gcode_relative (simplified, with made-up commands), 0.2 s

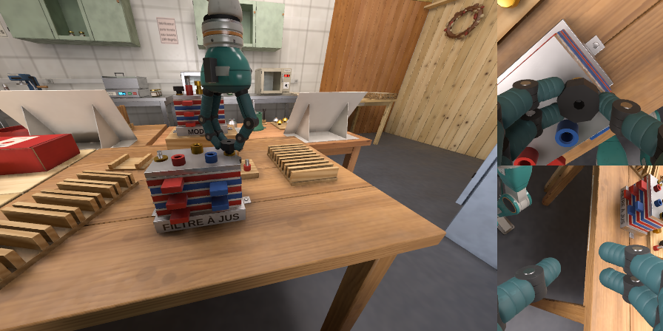R 297 -224 280, -10 73 -68, 55 61 57, 30, tips 0 -24 145, 12 23 147, -12 23 146. L 444 219 151, 0 0 -100, -4 -100 0, 23, tips 0 21 145, 12 -20 146, -12 -19 146. Base. Head 28 27. Camera 189 42 253, 79 42 -45, 47 -88 0

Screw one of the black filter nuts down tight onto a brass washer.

T1 G91 G1 X0.0 Y0.0 Z0.0 A0.0 B0.0 C0.0 S30.0
T2 G91 G1 X-0.4 Y-0.1 Z-0.1 A-0.3 B-0.1 C-23.8 S8.1
